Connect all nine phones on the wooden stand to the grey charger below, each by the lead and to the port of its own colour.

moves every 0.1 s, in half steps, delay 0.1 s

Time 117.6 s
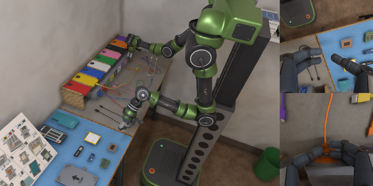C543 R505755635491599507468504405014t500484629i512515631m488515631e574687565 L504734431493600502433497425018t500518629i512483631m488483631e604695429

R524502487509480526500t500499500
R513500484
R498498486504494508500
R490498490
R488500496500500500500
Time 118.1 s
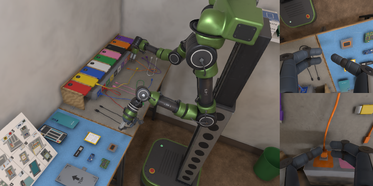C543 R507755633479597510476505403016t500483629i512516631m488516630e584692559 L505734431493600502433497425018t500518629i512483631m488483631e604695429

R490498498498500496500
R490496500
R490498500
R490498500
R490498500t500501500
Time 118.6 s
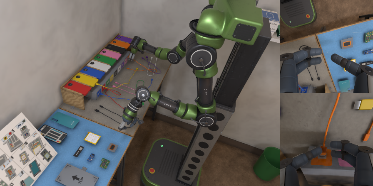C543 R505755633481598509476504403017t500482629i512516631m488516630e581691560 L505734431493600502433497425018t500518629i512483631m488483631e604695429

R490500498
R490500498t500502500
R490500498
Rt500503500
hold
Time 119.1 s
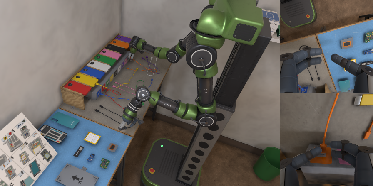C543 R504755633481598509476505403018t500481630i512516631m488516630e580690561 L505734432493600502433497425018t500518629i512483631m488483631e604695429

Rt500504499
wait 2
R502498502t500505498
R506496508
R506490508t500505498
R508484504
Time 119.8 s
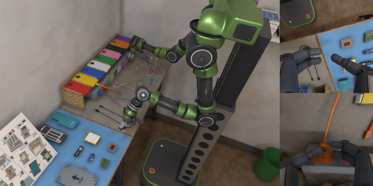C543 R504755634481598509476504403015t500484629i512516631m488516630e580690562 L504734431493600502433497425018t500518629i512483631m488483631e604695429

R514486498502500502500
R520494493502500506500t500499500
R524502491502500508500t500497501
R524504489502500508500
R516502493
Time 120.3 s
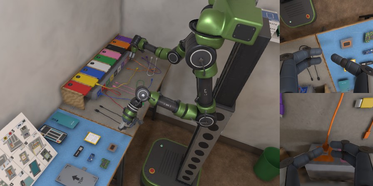C543 R507754634478597510476504403015t500484629i512516631m488516630e584692559 L505734431493600502433497425018t500518629i512483631m488483631e604695429

hold
hold
hold
R506502498500512500500
R510506496498522500500
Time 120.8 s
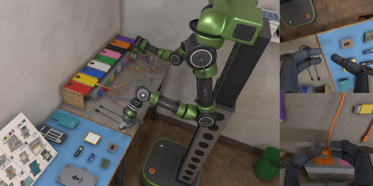C543 R508754633476597511476505403016t500483629i512516631m488516630e585693558 L504734431493600502433497425018t500518629i512483631m488483631e604695429

R512508496496530502500
R512506496494532502500
R512506496494534500500
R510506496494532500500
R508506500496524500500
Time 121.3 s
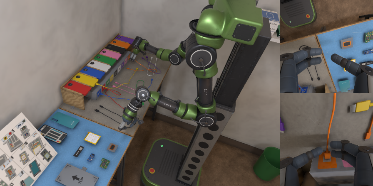C543 R510756633478597512456501410016t500483629i512516631m488516630e583692559 L505734431493600502433497425018t500518629i512483631m488483631e604695429

R506502504
R504500506
R500498506
R496498504
R494498502
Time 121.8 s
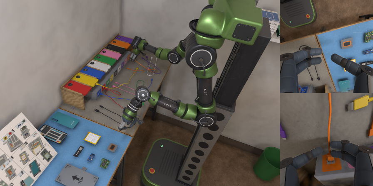C543 R511756634479597513449500414016t500483629i512516631m488516630e582691560 L505734431493600502433497425018t500518629i512483631m488483631e604695429

R492496506498498496500
R490494508496494494500
R490494514496490494500m500500501
R487492518498486498500
R485494520500486500500m500499501
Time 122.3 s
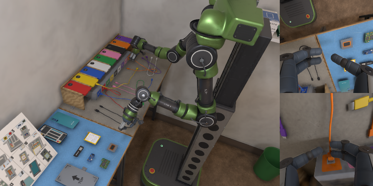C543 R511756634482598510452500412016t500483629i512516631m488517630e580690562 L505734431493600502433497425018t500518629i512483631m488483631e604695429

R481494519502488502500
R479494519502492502500m500498501
R479496517m500498501
hold
hold
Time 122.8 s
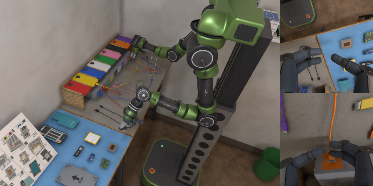C543 R510756636482598508459500409016t500483629i512516631m488517630e580690563 L505734431492600503433497425018t500518629i512483631m488483631e604695429

hold
hold
R492498502m500498502
R502496494t500496500i500504499m500502502
R508480490
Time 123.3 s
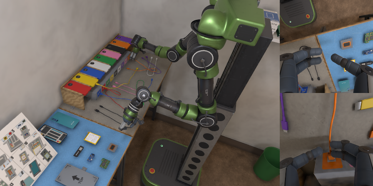C543 R510755636481598509459500409016t500483629i512516631m488516630e581690562 L505734431492600503433497425018t500518629i512483631m488483631e604695429

R519462485m500505502
R535446467500500498500
R546444444498494494500m500502499
R513456418498488490500
R467474401498482486500t500504500i500496500m500495498
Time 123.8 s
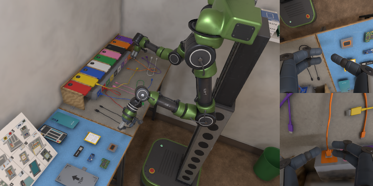C543 R515748630482598508460501408023t500479629i512520630m488520632e587694556 L504734431493600502433497425018t500518629i512483631m488483631e604695429

R426490393497478482500t500503499i500498500m500496499
R411504395497476482500t500509495i500494498m500492497
R425532417497480484500t500502499i500499500m500498499
R450560442498486490500t500508496i500494497m500494497
R477572469t500498503i500500501m500502501
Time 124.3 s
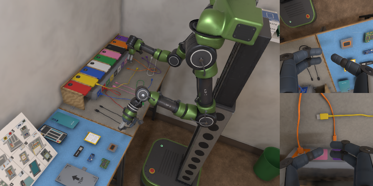C543 R501749610493600505474503404012t500486627i512516629m488514629e578692553 L504734431493600502433497425018t500518629i512483631m488483631e604695429

R492568486t500502500i500497500m500498500
R500546494t500496503i500502502m500503502
R502524498
hold
hold
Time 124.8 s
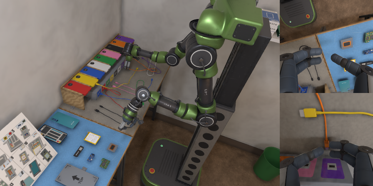C543 R499759608494600505476503403013t500484629i512515630m488515630e577691553 L505734431493600502433497425018t500518629i512483631m488483631e604695429

hold
hold
R506500498500504500500
R508504496500506500500
R506510496500506500500
R504514498
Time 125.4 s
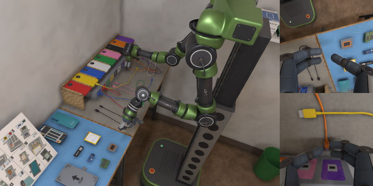C543 R500760608494600505474503404014t500484629i512515630m488515630e577691553 L505734431493600502433497425018t500518629i512483631m488483631e604695429

R502516498
R502516500
hold
hold
hold
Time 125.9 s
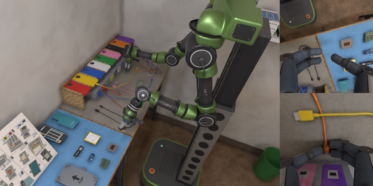C543 R500763607494600505473503404014t500484629i512515630m488515630e576691553 L504734431493600502433497425018t500518629i512483631m488483631e604695429

Rt500504500i500496500m500496500
Ri500495500
Rt500505500m500495500
Rt500505500i500495500m500495500
Rt500505500i500495500m500495500
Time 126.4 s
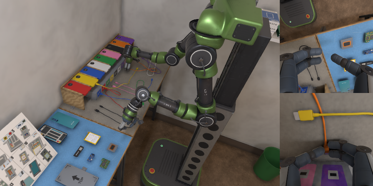C543 R500763607494600505473503404005t500489629i512511631m488511631e576691553 L504734431493600502433497425018t500518629i512483631m488483631e604695429

Rt500503498i500497498m500498498
hold
Rt500504498i500495498m500496498
Rt500505498
Ri500495498m500495499
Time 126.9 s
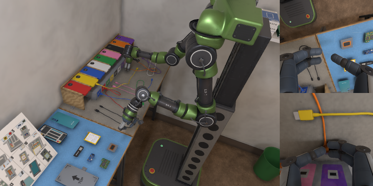C543 R500763607494600505473503404003t500491629i512511631m488510631e576691553 L504734431493600502433497425018t500518629i512483631m488483631e604695429

hold
Rt500506497i500494497m500494497
hold
R506496504500502500500t500507496i500493496m500493496
R512484510500504500500
R523472531500508500500t500508495i500492496m500492496
R536462553500512500500
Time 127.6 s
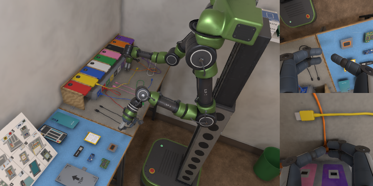C543 R501761609494600505471503404003t500490629i512510631m488510631e577691554 L504734431493600502433497425018t500518629i512483631m488483631e604695429

R548452574500514500500t500509494i500492495
R553436586500514500500
R553420586t500510493i500491495m500491495
R553408582
R550398572t500511492i500490494
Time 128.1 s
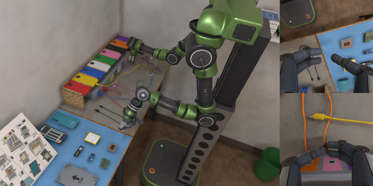C543 R510750624494600505464503407003t500490629i512510631m488510631e580691559 L505734431493600502433497425018t500518629i512483631m488483631e604695429

R546388560t500512492m500490494
R522400547
R485430540
R453464534502502498500t500513491i500489493m500489494
R441492528
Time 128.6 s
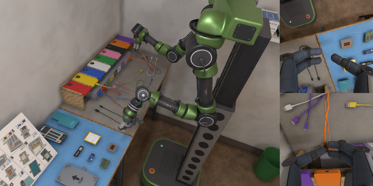C543 R514731635494600506464503407003t500490629i512510631m488510631e577688565 L505734431493600502433497425018t500518629i512483631m488483631e604695429

R451504520t500514490i500488493m500488493
R472504509
Rt500515489i500487492m500487492
hold
Rt500516488i500486492m500486492
